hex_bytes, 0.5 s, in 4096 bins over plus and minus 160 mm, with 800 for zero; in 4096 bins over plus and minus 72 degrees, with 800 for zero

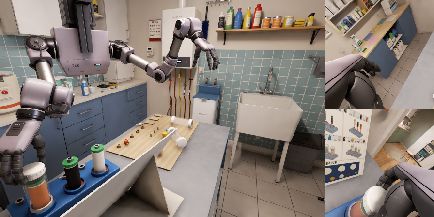R -359 315 376, 0 100 0, -4 0 -100, 62, tips 15 8 124, 24 85 126, 5 85 126, -11 40 65, -27 38 59. L 203 73 866, 0 100 0, -61 0 79, 96, tips 15 12 123, 26 -105 124, 5 -106 125, -16 -106 122, -40 -102 103. Base. Camera 496, 0 33 94, 100 -1 0

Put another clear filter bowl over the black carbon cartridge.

8387E665D80380F7B056B7FE7F0800805812800800813800800800800800800800800800800800800800000800800800800800800800800800800800800800800800800800800
